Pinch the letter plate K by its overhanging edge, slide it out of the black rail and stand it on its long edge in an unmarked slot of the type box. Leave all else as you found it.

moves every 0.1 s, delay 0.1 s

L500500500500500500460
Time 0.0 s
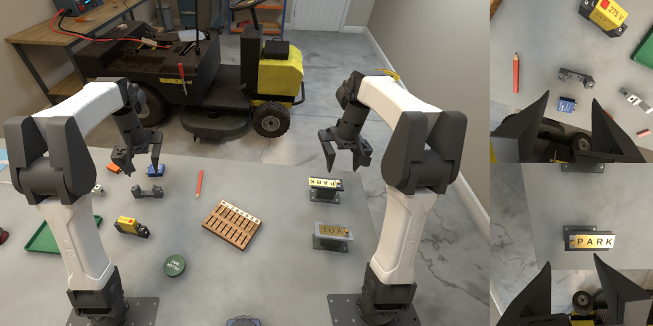C546 R573633372499600499400499499075 L426635370501600500400501498075

R502497500501501500500 L506498500501499498460
R505493499502502500500 L515495500502497494462
R509488499504503500500 L527493500503494489500
R513481498507504500500 L539492500504491484500
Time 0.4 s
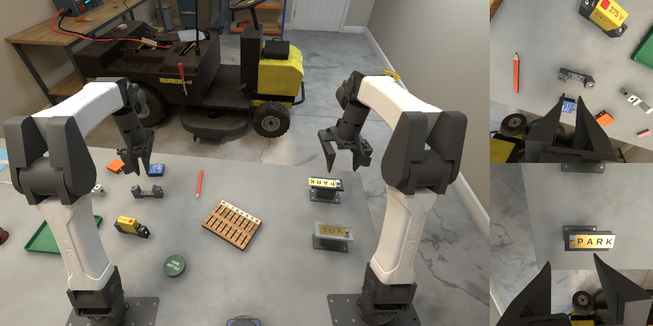C546 R573633372499600499400499499075 L427635370503600500400503498024

R515477498509505500500 L552490500505488479500
R515475497509505500500 L563488500506487475500
R511478497508504500500 L571486501507485472500
L576484502508485470500
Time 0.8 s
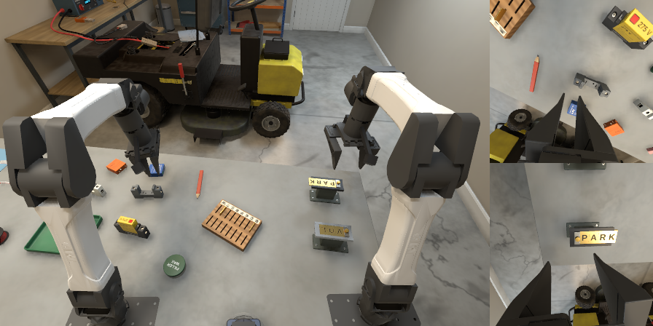C546 R576629372499600505400499503075 L436635369515599502402516491024

R504493497 L580484502509485469500
L584483503509485468500
L587483505510486467500
L589482508511487467500
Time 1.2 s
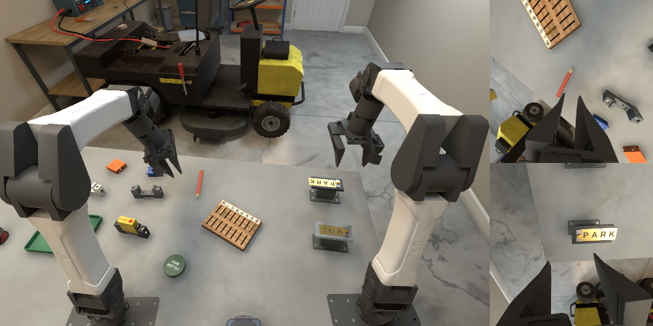C546 R577627372499600507400499504075 L455633368536593509409537482024

L590483510512488466500
L590483511512490465500
L590488511512492465500
L589495512510494466500
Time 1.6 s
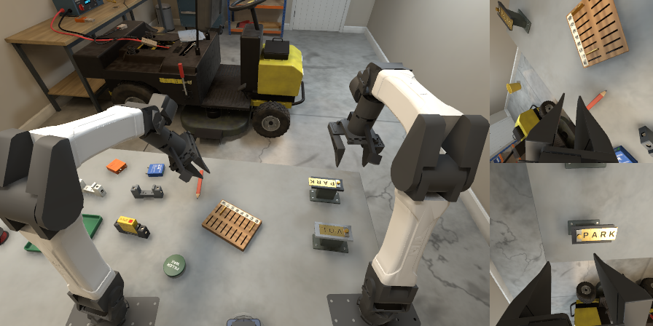C546 R577627372499600507400499504075 L476633367556581518422559478024

L588498512509496466500
L587497512510498466500
L585495512510500466500
L582496511510502466500
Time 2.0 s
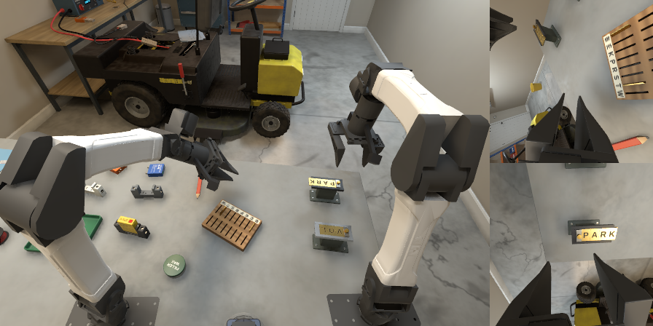C546 R577627372499600507400499504075 L497634367573564524439577480024

L577492511510504466500
L575485511512506465500
L572483509512508464500
L569485505512510463500
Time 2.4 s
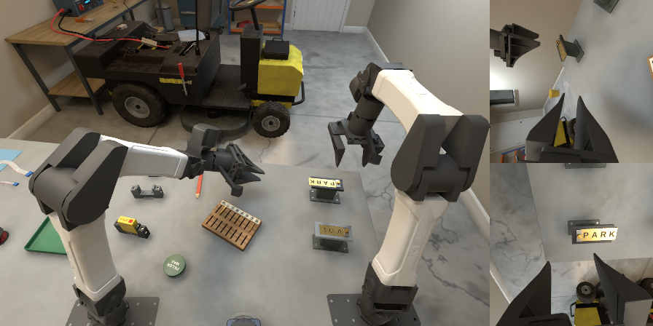C546 R577627372499600507400499504075 L516636370587543525460590487024

L563489501510511464500
L556491498509512466500
L549490498508510470500
L543489499508506475500
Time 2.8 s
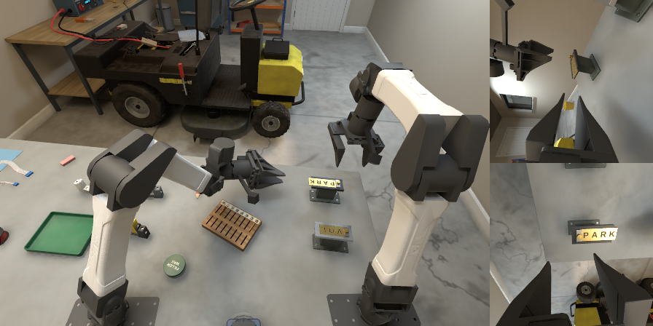C546 R577627372499600507400499504075 L532639370596519520482598493024

L536490499
L529493498
L522495498
L514497500
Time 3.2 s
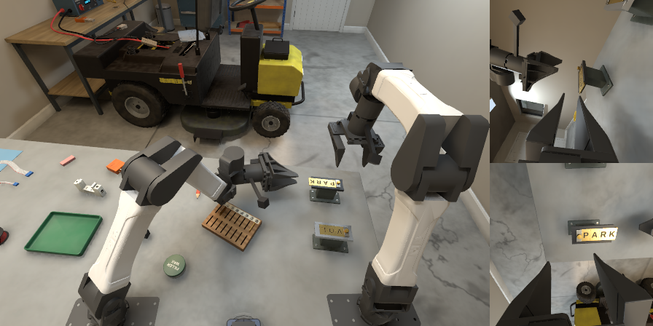C546 R577627372499600507400499504075 L541639370599503516497600498024

hold
hold
hold
hold
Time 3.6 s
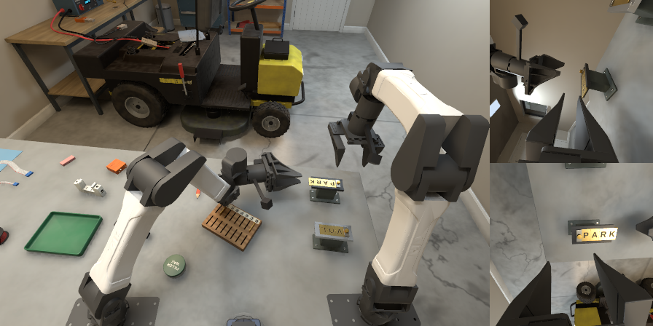C546 R577627372499600507400499504075 L543638369599501516499600500024

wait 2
L505505503502499499500
L507509504503499500500
L509516505503500501500
L511523506502500503500
L513526506
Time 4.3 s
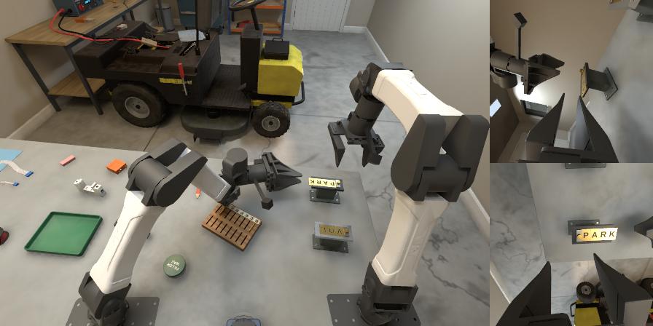C546 R577627372499600507400499504075 L544639370599500516500600500024

L515527506502500503500
L517526505503500503500
L518525505503500503500
L519522504
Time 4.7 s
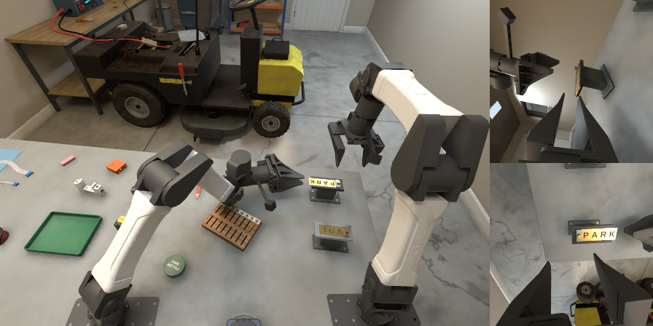C546 R577627372499600507400499504075 L546643372599501516499600503024

L518519503502500503500
L515516501
L512514500
L509513500
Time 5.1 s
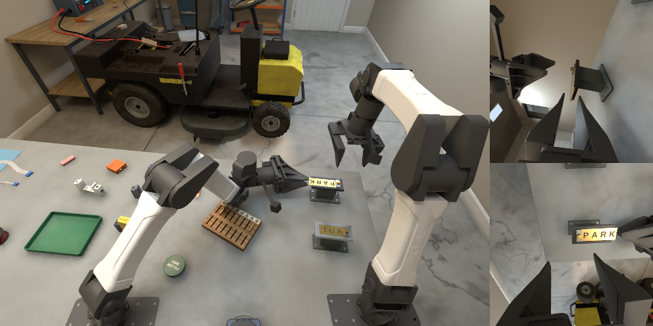C546 R577627372499600507400499504075 L550645372599501515498600506024

hold
L505513501499499503500
hold
hold
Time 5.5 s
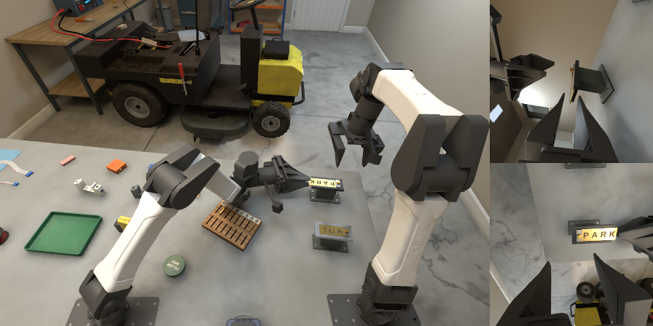C546 R577627372499600507400499504075 L551645372599501515498600506024

hold
L504511500
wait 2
L504510497499501502500
L505509495499503502500
L505509494498503501500
L506508494497503501500
hold
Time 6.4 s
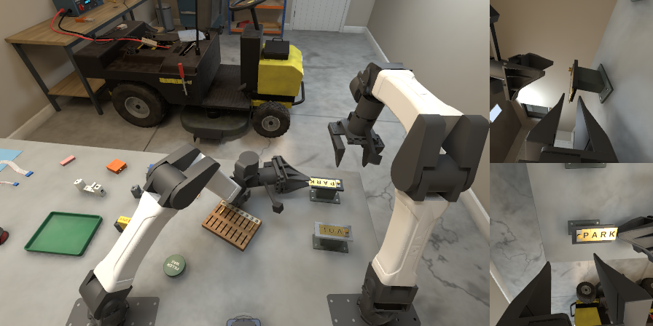C546 R577627372499600507400499504075 L551646372599502515498600506024

hold
hold
hold
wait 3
L503510496497502502476
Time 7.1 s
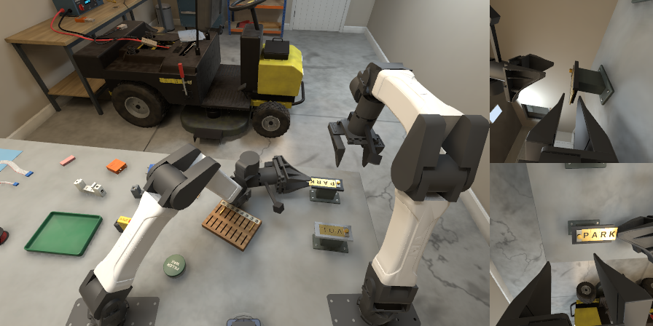C546 R577627372499600507400499504075 L552645372599501515498600506024

hold
hold
hold
hold
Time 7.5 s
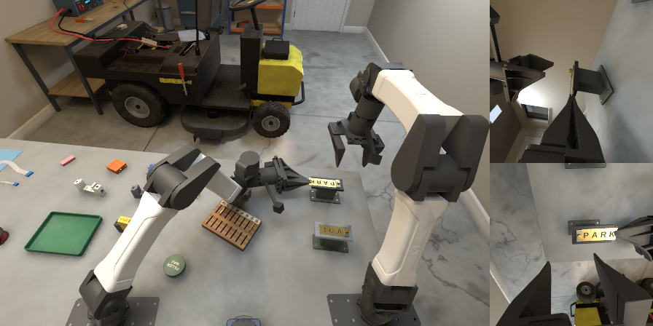C546 R577627372499600507400499504075 L552645372599501515498600506001

hold
L497498500499501500500
L492488503501500498500
L488486504502499498500
L485486503
L481486502
L478486503
L478487502503502503500
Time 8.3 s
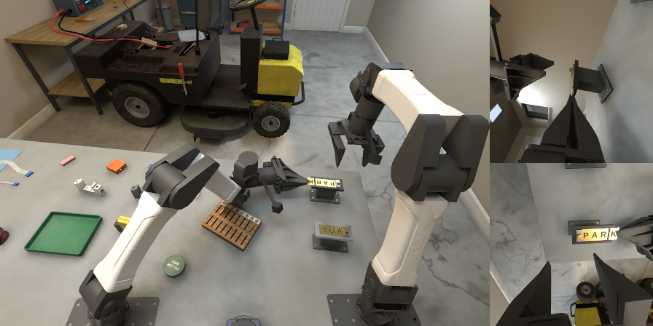C546 R577627372499600507400499504075 L550645373599502516498600506001

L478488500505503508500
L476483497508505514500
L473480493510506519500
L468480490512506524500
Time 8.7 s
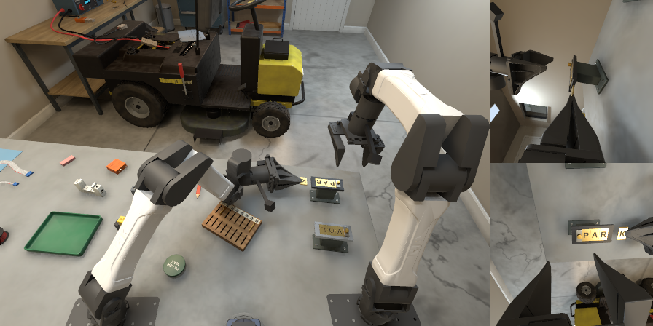C546 R577627372499600507400499504075 L544645374599505516493600506001

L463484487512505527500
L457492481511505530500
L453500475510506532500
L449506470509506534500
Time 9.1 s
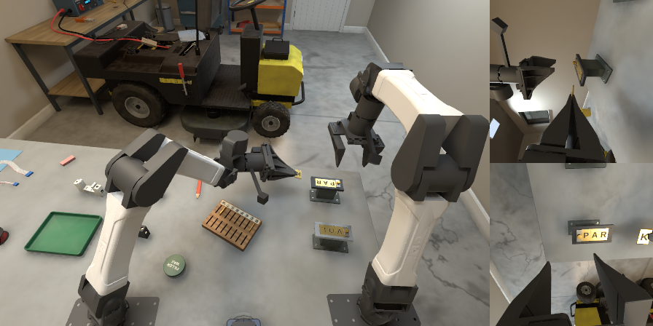C546 R577627372499600507400499504075 L538636373597519514478596519002

L445509466508506535500
L445511461508507535500
L446512456509508535500
L445512454509508535500
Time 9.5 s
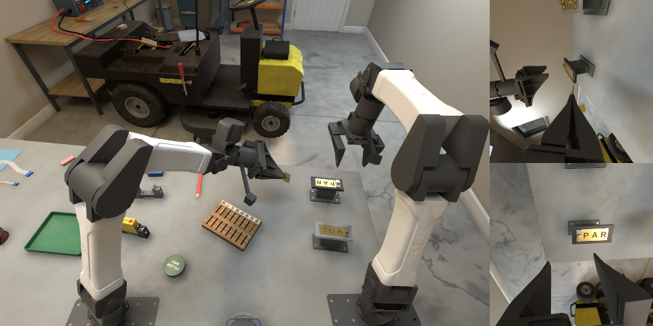C546 R577627372499600507400499504075 L528633366591540513458586530001

L445513453509508535500
L444513454510508536500
L444513454510508536500
L443513457511507536500
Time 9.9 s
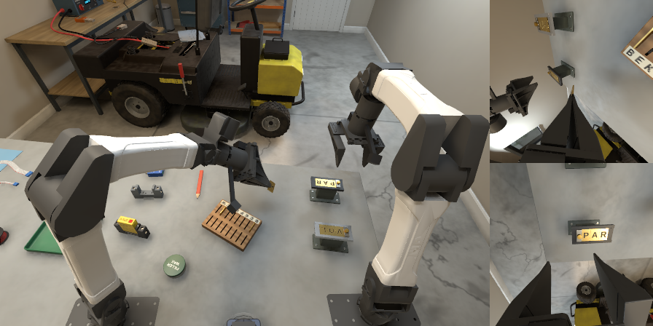C546 R577627372499600507400499504075 L517633357579560513440570540001

L443514459511507536500
L446516462511506536500
L449516465511506536500
L453517469511506535500
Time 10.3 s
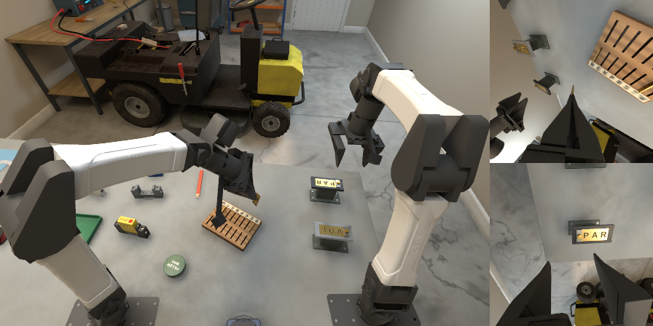C546 R577627372499600507400499504075 L506635347562577516428549549001

L457517473512506535500
L465518481511505533500
L472518487511505530500
L477516492509503523500
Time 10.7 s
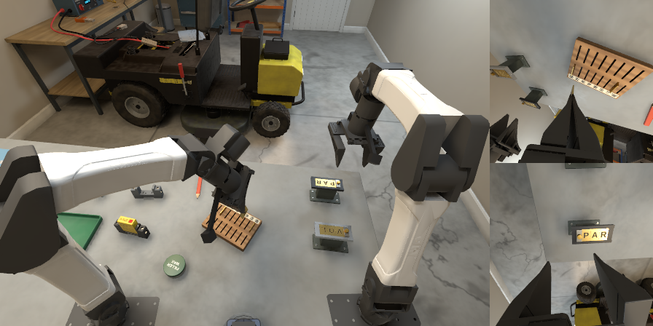C546 R577627372499600507400499504075 L498638340542588521421524557001

L481515496508502515500
hold
hold
L491509499
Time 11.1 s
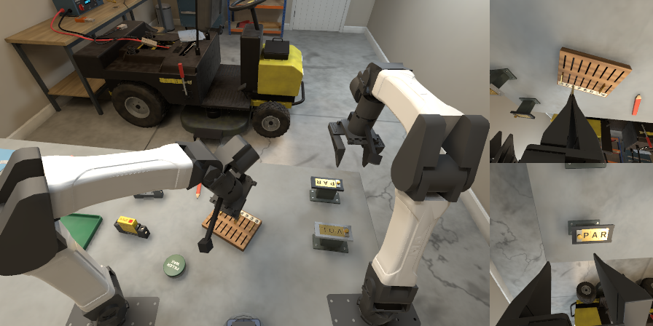C546 R577627372499600507400499504075 L494641338529592526420508560001

hold
hold
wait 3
L499507496500500503500
L499511492498500505500
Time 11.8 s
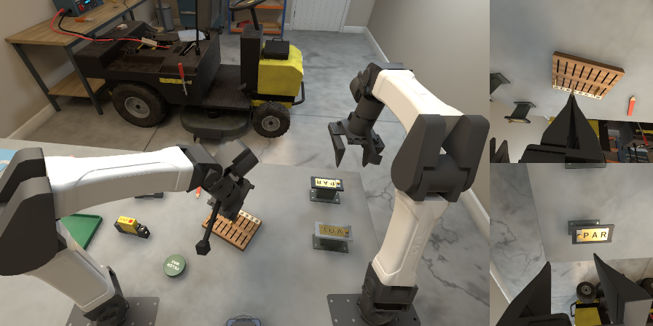C546 R577627372499600507400499504075 L492643337526593527420505560001

L500516490497500507500
L499521488496500508500
L498525489495499509500
L496525491495499509500
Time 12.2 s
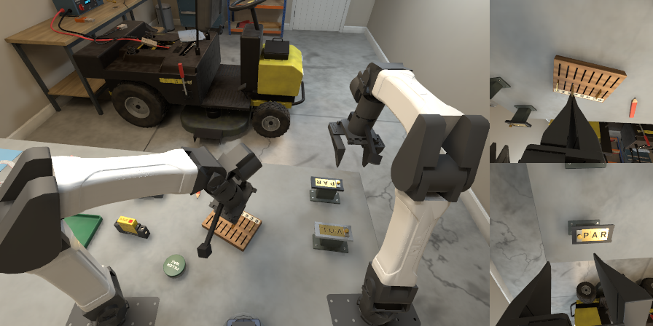C546 R577627372499600507400499504075 L493645336523594525420503560001

L494523493495499509500
L494522494496499508500
L494519495496499507500
L496516496
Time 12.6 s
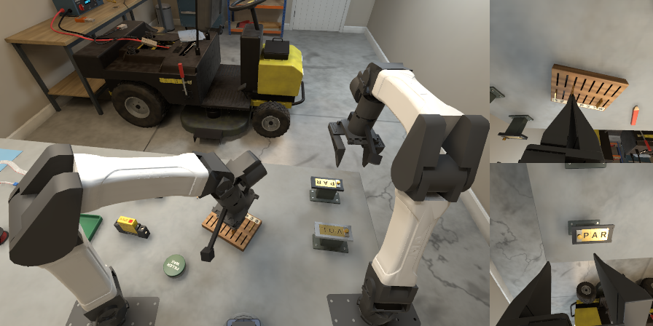C546 R577627372499600507400499504075 L493650335518596522420501560001

L496512497
hold
hold
hold
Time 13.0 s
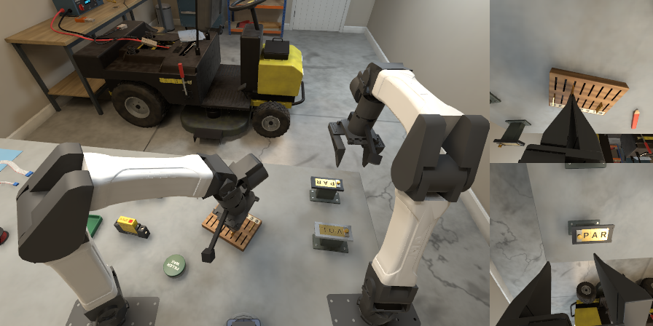C546 R577627372499600507400499504075 L493652335516596521420500560001

L493505498499499504500
L491504498500499505500
L493504498500500504500
L496504498499500502500
L498504498499500501500
hold
hold
L497504495498501501500
L496505493497501502500
L497504494
L499504497499500501500
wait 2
L498506497499500502500
L497509497498500503500
L497511497
L497512497497500504500
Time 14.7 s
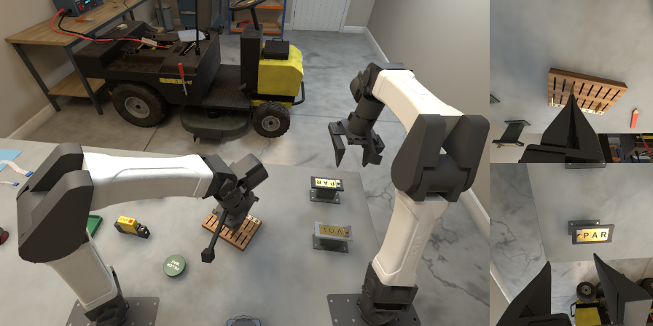C546 R577627372499600507400499504075 L492652335516596521420500560001

L497513497
L496513497497500504500
L496513496497500504500
L497513497497500504500
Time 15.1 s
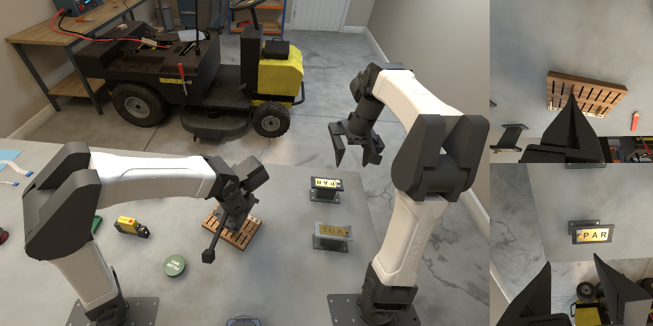C546 R577627372499600507400499504075 L492654334514597520420499560001

L497514497
L498516498
hold
hold
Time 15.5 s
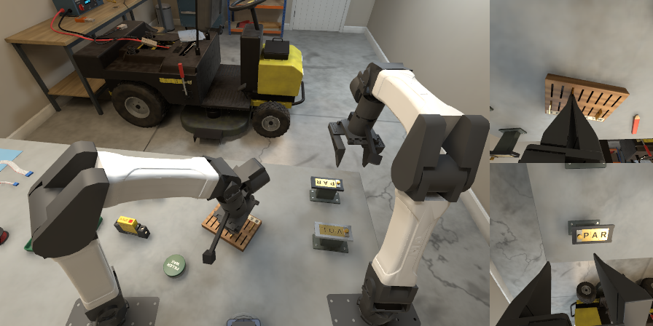C546 R577627372499600507400499504075 L492655334512598519420498560001

hold
L499510498498500502529
hold
hold
hold
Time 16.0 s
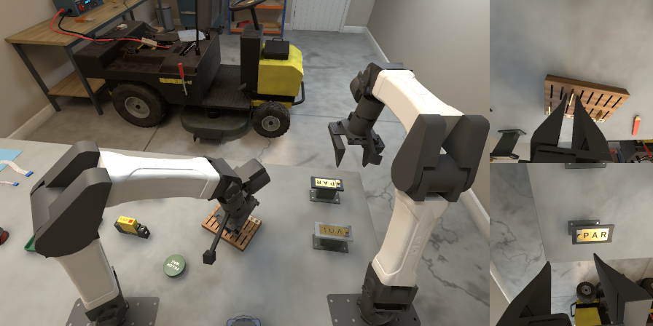C546 R577627372499600507400499504075 L492656334511598518420498560027

L500505499
L501492500501500499500
L503478501502500497500
L504466501
L503454501
L504442501503500496500
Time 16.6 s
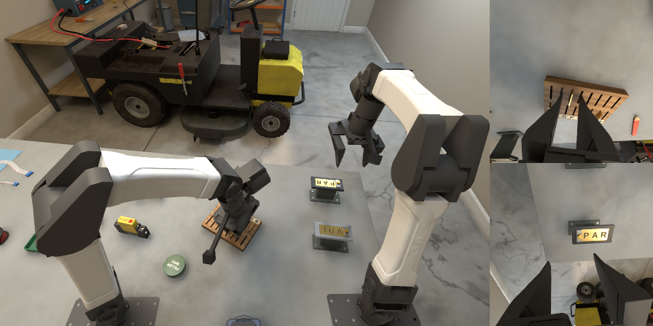C546 R577627372499600507400499504075 L491655334511598518420498560030

L502438499
L498444496
L495454494
L494467493
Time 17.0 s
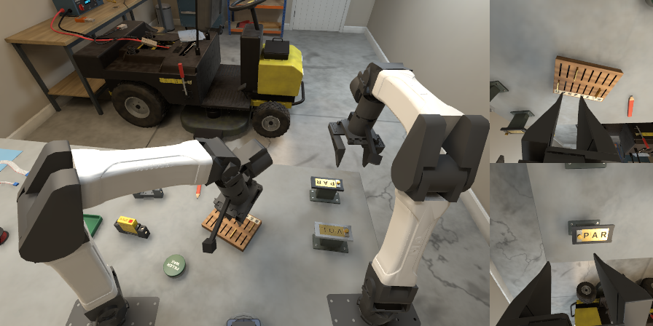C546 R578627372499600507400499504075 L494639336516596521420500560030

hold
hold
hold
hold
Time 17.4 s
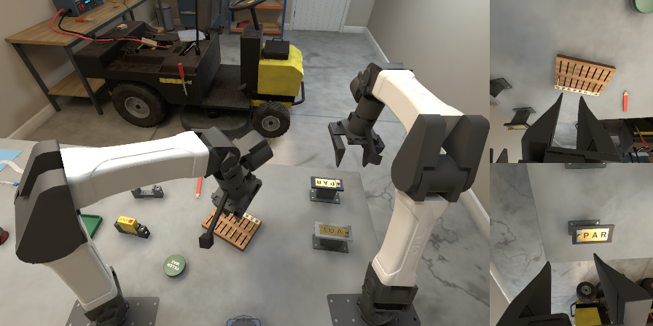C546 R578627372499600507400499504075 L492636335514597520420499560030

hold
hold
hold
L502490499
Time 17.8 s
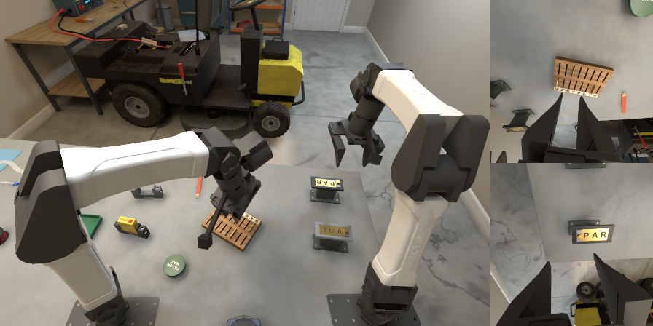C546 R578627372499600507400499504075 L492636334513597519420499560030

hold
hold
hold
hold
